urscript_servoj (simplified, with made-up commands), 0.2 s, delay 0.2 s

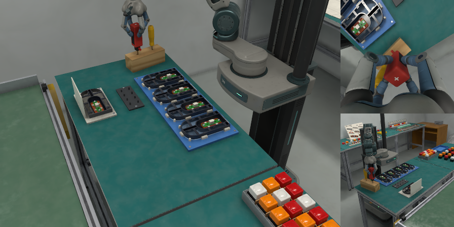R joints 86 -44 22 89 0 69 41, 382 -440 990, 0 0 -100, 12 -99 0, 36, tips 0 -28 156, 27 0 157, 0 27 156, -29 0 157. Torso joints 581. Base. Camera 936 941 1675, -37 -69 -62, -88 47 -1
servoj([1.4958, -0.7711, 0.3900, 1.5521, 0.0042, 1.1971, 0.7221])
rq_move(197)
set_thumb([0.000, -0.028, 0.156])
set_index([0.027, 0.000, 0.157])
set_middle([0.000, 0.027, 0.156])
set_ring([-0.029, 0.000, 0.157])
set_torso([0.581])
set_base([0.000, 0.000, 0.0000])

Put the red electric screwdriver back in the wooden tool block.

servoj([1.4955, -0.7707, 0.3891, 1.5502, 0.0044, 1.2009, 0.7217])
rq_move(165)
set_thumb([0.000, -0.039, 0.157])
set_index([0.040, 0.000, 0.157])
set_middle([0.000, 0.039, 0.157])
set_ring([-0.040, 0.000, 0.157])
